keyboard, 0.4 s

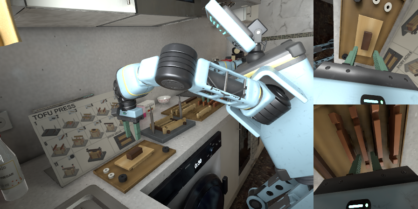R 320 419 1349, 0 100 0, 76 0 -65, 28. L -139 341 720, 0 100 -1, -79 1 61, 46. Base. Camera 459, -3 29 96, 99 11 0

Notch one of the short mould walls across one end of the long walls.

R> f2 x28
